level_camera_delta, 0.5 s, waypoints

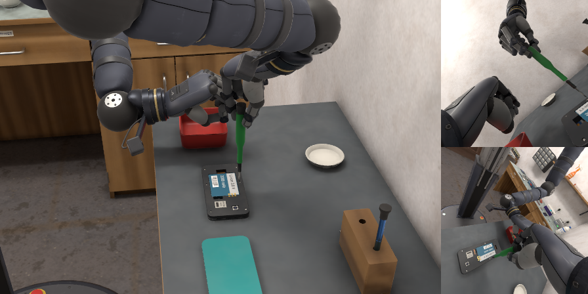R 34 467 785, 1 99 12, -70 -7 71, 0, tips 17 38 124, 17 63 125, 7 45 63, -10 43 56, -22 42 51. L 34 528 902, 85 49 16, -51 86 8, 0, tips 21 -44 81, 17 -48 124, 6 -44 74, -10 -40 66, -23 -38 60. Base. Camera 1489, 0 56 83, 100 1 0

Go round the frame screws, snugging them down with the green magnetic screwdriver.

R500501501500500500499t502521491i502479492m500500500r500499500l500500500 L500500500t500500500i500500501m500500501r500500500l500500500 B500500500
